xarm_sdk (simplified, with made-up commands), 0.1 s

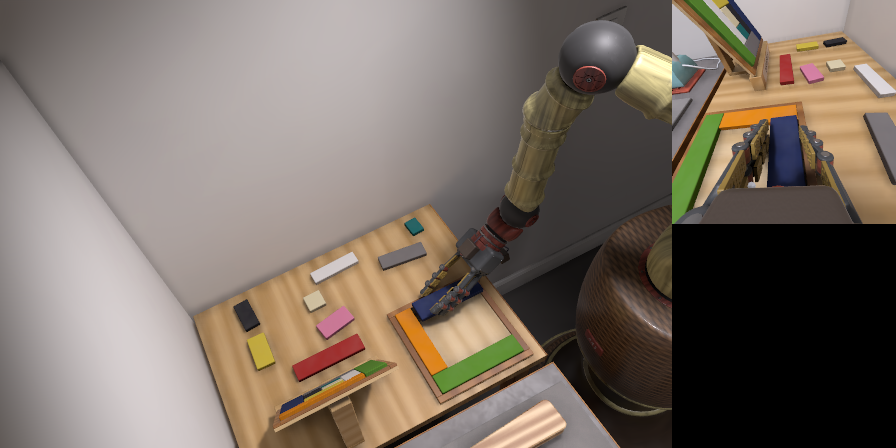R 499 -198 56, 78 15 -61, 11 -99 -10, 48. Base. Camera 760 414 1239, -8 -61 -79, -94 31 -14
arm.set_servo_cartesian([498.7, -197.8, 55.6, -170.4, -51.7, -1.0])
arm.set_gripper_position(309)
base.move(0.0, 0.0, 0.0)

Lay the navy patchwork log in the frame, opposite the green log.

arm.set_servo_cartesian([500.4, -199.2, 55.7, -170.8, -51.8, -0.4])
arm.set_gripper_position(256)
base.move(-0.1, -0.1, 0.0)
